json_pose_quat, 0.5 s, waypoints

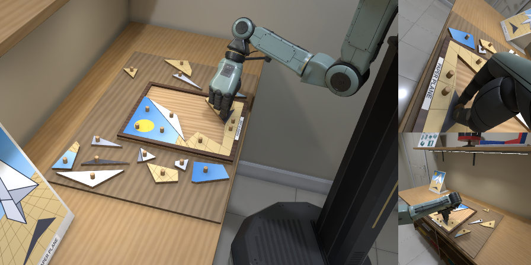R 393 -115 51, 0 0 -100, 53 85 0, 0, tips 20 42 149, 22 68 151, 8 53 80, -13 51 71. Base. Camera 624 994 895, -11 -76 -64, -99 7 8
{"arm": {"position": [0.393, -0.115, 0.051], "rotation": [0.000, 0.275, 0.961, 0.000], "gripper": 0.000, "thumb": [0.020, 0.042, 0.149], "index": [0.022, 0.068, 0.151], "middle": [0.008, 0.053, 0.080], "ring": [-0.013, 0.051, 0.071]}, "base": [0.000, 0.000, 0.000]}

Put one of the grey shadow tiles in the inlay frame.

{"arm": {"position": [0.392, -0.116, 0.050], "rotation": [-0.001, 0.275, 0.961, -0.001], "gripper": 0.001, "thumb": [0.020, 0.041, 0.148], "index": [0.022, 0.070, 0.151], "ring": [-0.013, 0.050, 0.071]}}
